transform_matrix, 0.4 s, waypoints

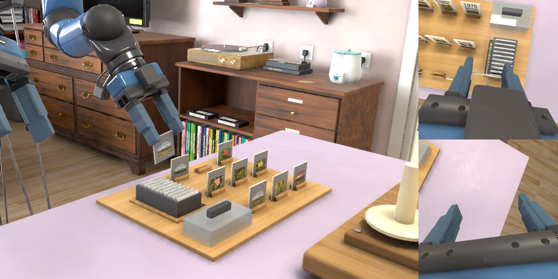R 586 -229 207, 59 1 -81, 44 -85 30, 94. L 551 76 131, 60 7 -79, -7 -99 -14, 49. Camera 1096 -548 378, -56 78 -30, 81 59 4
right matrix: 0.682 0.436 0.587 0.586 0.529 -0.848 0.014 -0.229 0.504 0.301 -0.810 0.207; gripper: 0.094
left matrix: 0.794 -0.072 0.604 0.551 -0.144 -0.987 0.071 0.076 0.591 -0.144 -0.794 0.131; gripper: 0.049

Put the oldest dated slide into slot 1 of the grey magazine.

right matrix: 0.682 0.436 0.587 0.586 0.529 -0.848 0.015 -0.228 0.505 0.300 -0.809 0.207
left matrix: 0.792 -0.078 0.606 0.554 -0.166 -0.982 0.092 0.040 0.588 -0.174 -0.790 0.109; gripper: 0.045
